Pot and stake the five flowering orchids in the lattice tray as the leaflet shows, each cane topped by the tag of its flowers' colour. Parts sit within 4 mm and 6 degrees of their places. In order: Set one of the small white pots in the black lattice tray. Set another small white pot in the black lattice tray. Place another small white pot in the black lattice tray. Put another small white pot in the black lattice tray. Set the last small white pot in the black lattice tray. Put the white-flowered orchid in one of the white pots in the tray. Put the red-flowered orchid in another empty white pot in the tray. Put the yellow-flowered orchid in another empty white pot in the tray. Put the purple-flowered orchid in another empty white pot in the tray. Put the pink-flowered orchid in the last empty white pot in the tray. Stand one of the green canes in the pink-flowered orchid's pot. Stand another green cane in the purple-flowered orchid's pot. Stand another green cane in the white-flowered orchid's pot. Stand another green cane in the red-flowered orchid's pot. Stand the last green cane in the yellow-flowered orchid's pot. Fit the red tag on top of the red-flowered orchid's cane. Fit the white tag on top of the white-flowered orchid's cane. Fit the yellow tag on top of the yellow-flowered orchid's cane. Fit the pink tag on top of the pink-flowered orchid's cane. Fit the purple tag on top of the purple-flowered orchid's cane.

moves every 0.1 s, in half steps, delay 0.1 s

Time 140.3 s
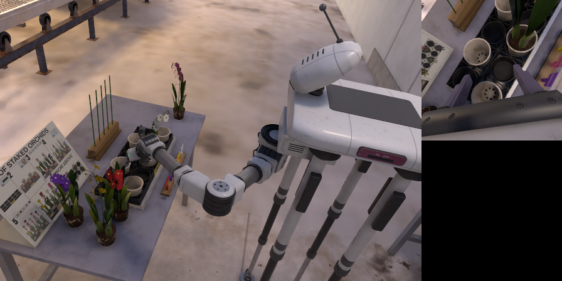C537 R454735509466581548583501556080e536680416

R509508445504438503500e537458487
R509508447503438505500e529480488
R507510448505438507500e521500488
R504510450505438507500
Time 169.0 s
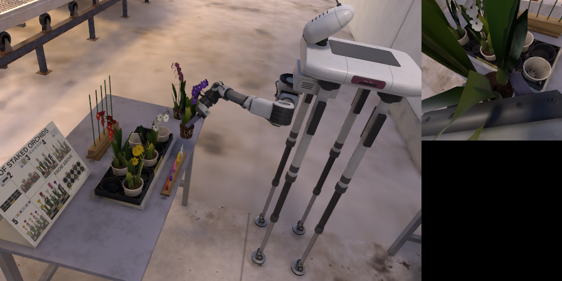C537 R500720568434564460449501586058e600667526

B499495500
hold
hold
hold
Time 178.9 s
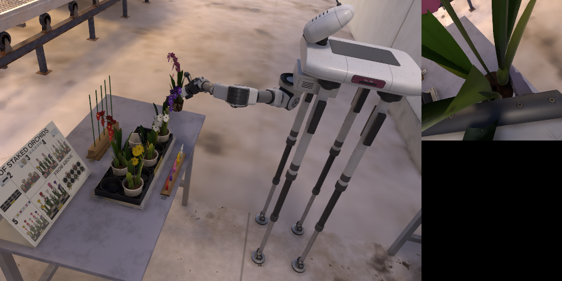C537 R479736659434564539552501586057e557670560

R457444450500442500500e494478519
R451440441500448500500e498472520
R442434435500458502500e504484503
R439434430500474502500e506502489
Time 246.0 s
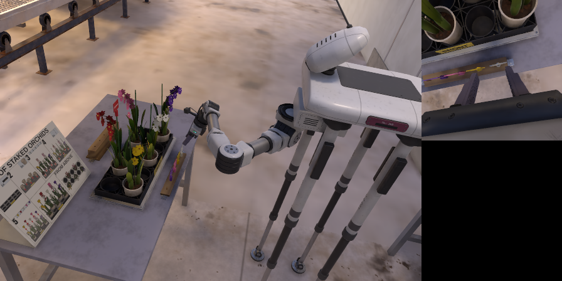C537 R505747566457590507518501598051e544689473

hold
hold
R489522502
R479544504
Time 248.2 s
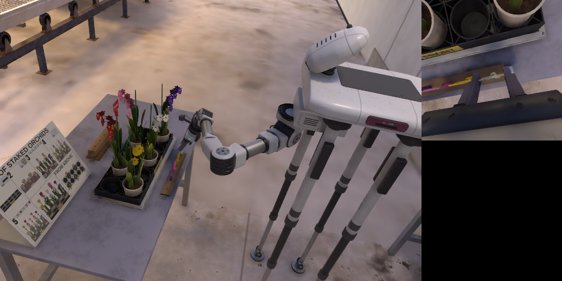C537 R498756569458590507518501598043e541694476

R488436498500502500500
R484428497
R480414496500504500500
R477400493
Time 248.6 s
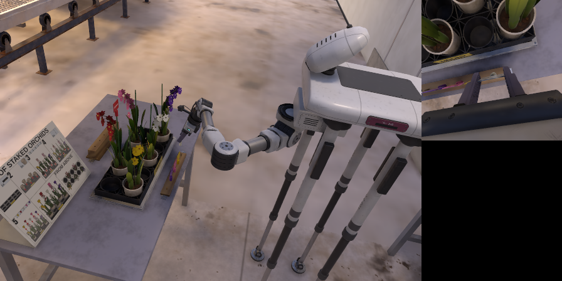C537 R496743568458590508519501598043e542689476

R475394493500504500500
R473394492500506500500
R471394492
R471394490498504500500
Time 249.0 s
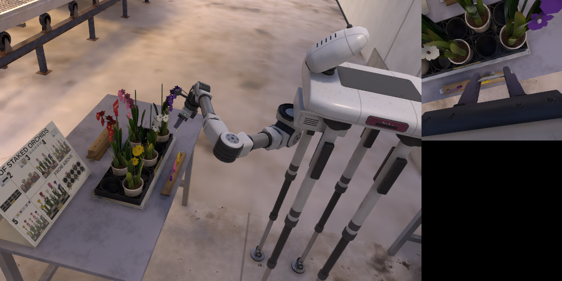C537 R490718566459591509523501597043e544676476

R471394490500506500500
R472394486500506502500
R471396480500504502500
R470398476500504500500
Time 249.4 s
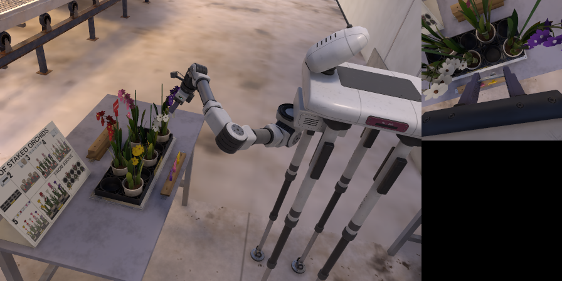C537 R484695563459590511527501596043e545666478

R466402464500504500500
R463408453
R457420442500496500500
R452432435500490500500
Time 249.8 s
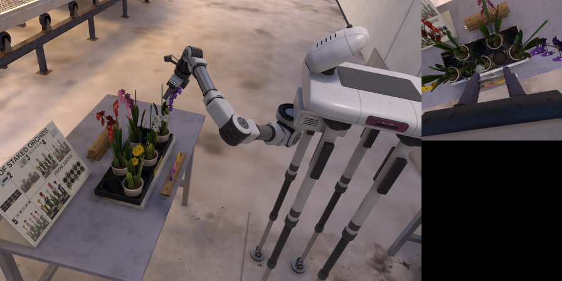C537 R477676554460591511528500596043e548659479

R451450439500484500500
R460466447498484502500
R476484468498490502500
hold
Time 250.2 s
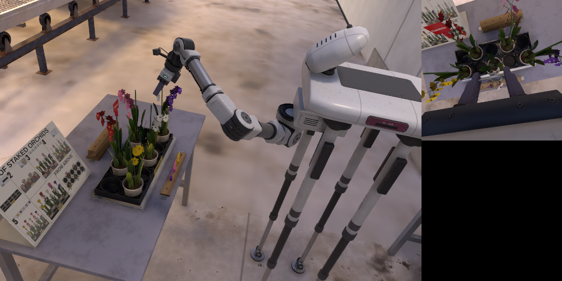C537 R469668543459591507519501598043e549656480

hold
hold
hold
R485514503
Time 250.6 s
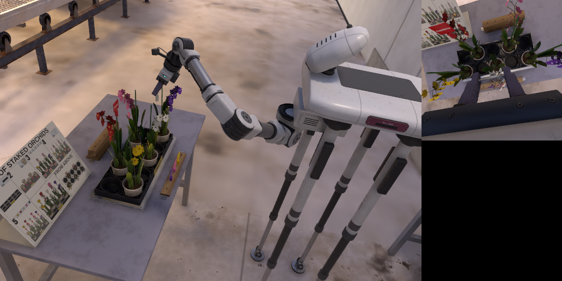C537 R469668543459591507519501598043e549656480

R470526506
R468534508
R476534505
R489530502
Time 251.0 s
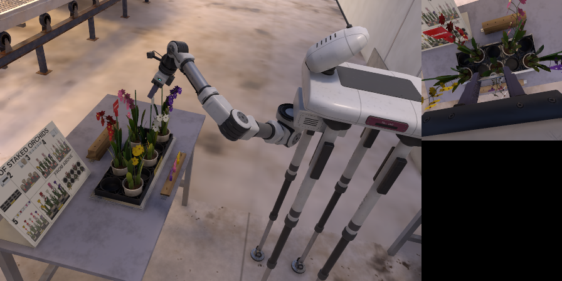C537 R463674544459591507519501598043e546659482

R498524502e495520493
R501518496502500500500
R501514494
R495508497
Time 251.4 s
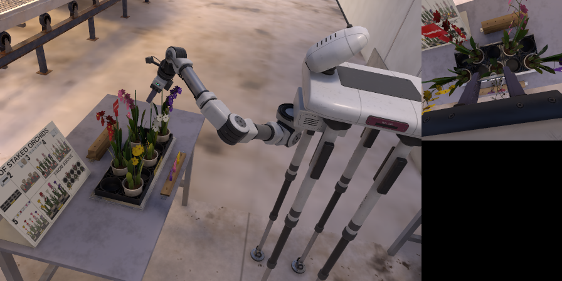C537 R463678544459591508519500598043e545661481

R489506502
R485506505
R485506505
R489506502
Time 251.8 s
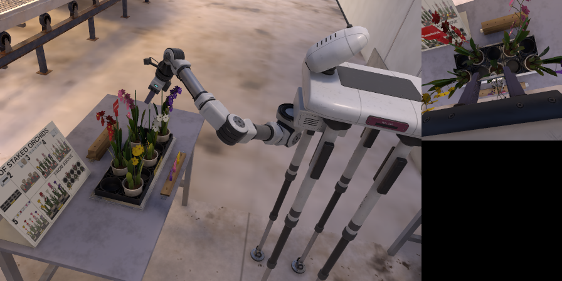C537 R460680544459591508519500598043e544662482

hold
R498502500
hold
R500502500
hold
R500502500500500500516
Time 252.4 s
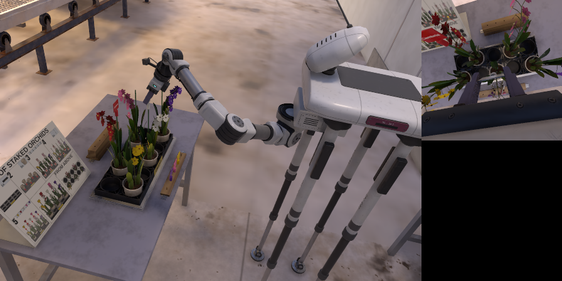C537 R460680544459591508519500598043e544663482

hold
hold
hold
hold
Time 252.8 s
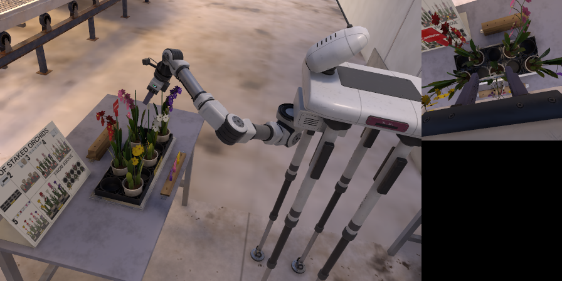C537 R460680544459591508519500598060e544663482

hold
R502496500
R509474498
R517450495
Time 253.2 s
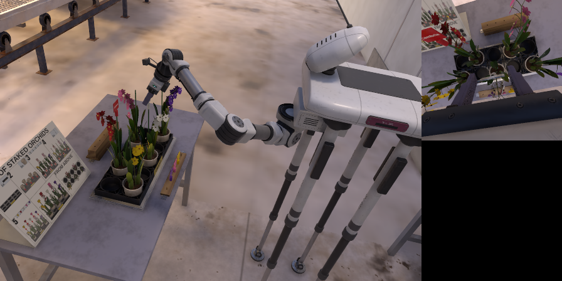C537 R460680544459591508519500598059e544663482

R531448496498506500500
R547466499498516498500
R563508503497528493500
R574544505498538491492
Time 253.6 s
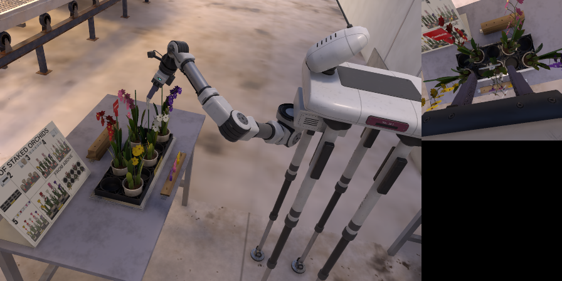C537 R466671544459591509524501597059e547658481

R580570508496538489500
R578580510496532491500
R569590510498518491500
R559598510499504494500
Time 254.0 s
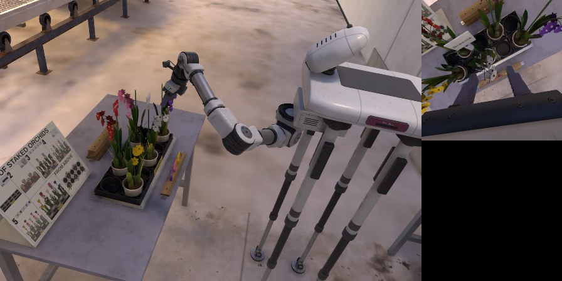C537 R484686546469594516549502587051e552669469

R545604509499484496500e509548475
R532606511498470498500
R528608512500468500500
R528608512502470502500
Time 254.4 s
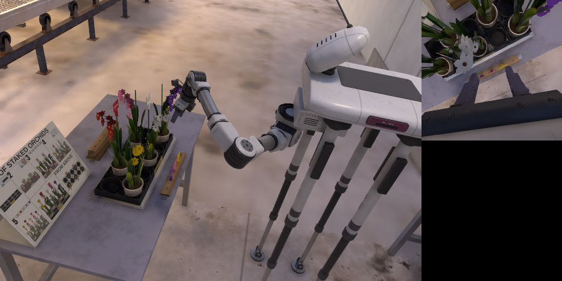C537 R492705547469594512540501592051e553676466

R529606510503476505500
R529604510503482505500
R529604510503488507500
R529602510502492509500
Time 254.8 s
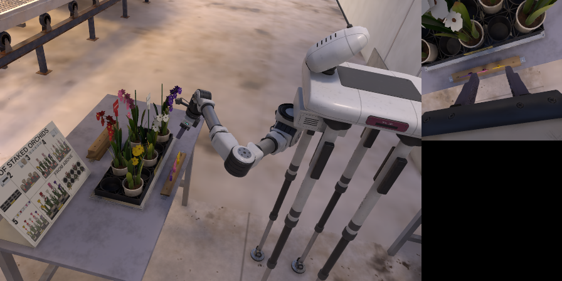C537 R498730550464593507521501598051e554687463

R527588510502496509500
R521568506501498506500
R511538504
R504514501500500502500
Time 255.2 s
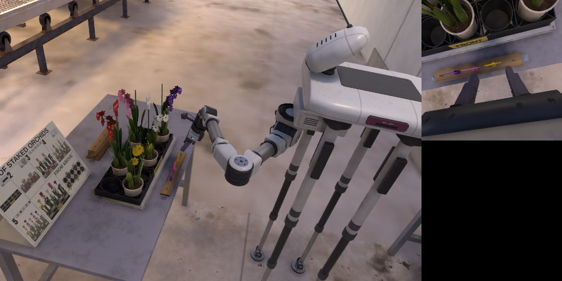C537 R502746551459591507518501598051e555693462

hold
hold
R489520502
R479544504
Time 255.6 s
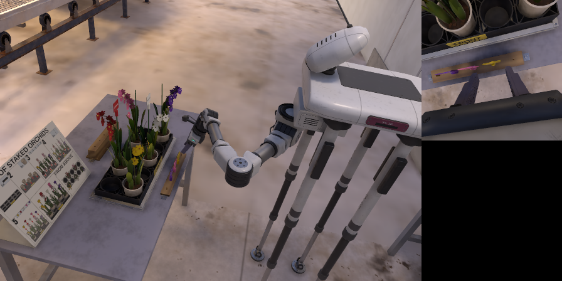C537 R503748552458590507518501598051e555694462

R472558506
R473556505
R479546504
R485534503500500500493
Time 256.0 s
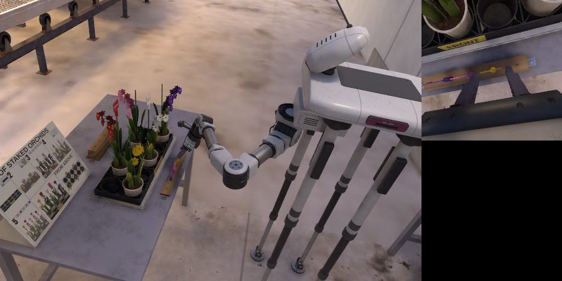C537 R497760553458591506518502598051e553701464

R491520502
R496508501
hold
R500502500500500500493
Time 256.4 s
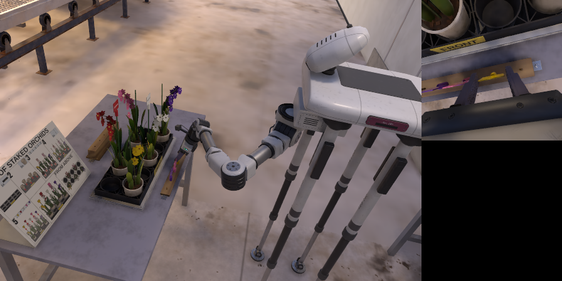C537 R495763553458590506518502598044e552702465

R500502500500500500493
hold
R500502500500500500493
R500502500500500500504
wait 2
R500478500
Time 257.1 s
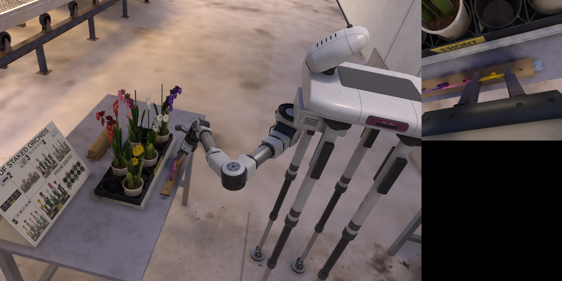C537 R495763553458590506518502598043e552702465

R500452500
R502438498
R503436495
R504428491
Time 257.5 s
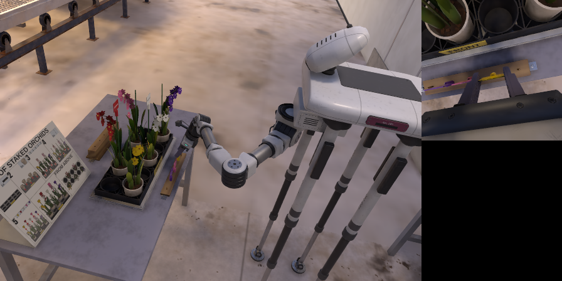C537 R496754553458590506518501598043e553697464

R504418489
R504406480
R497398473
R484398458
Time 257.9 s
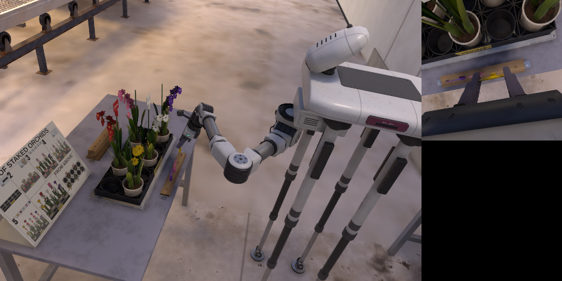C537 R497735549458590507518501598043e556687461

R472404449
R461410441
R456416438e521480488
R450420435500500500500e516484491
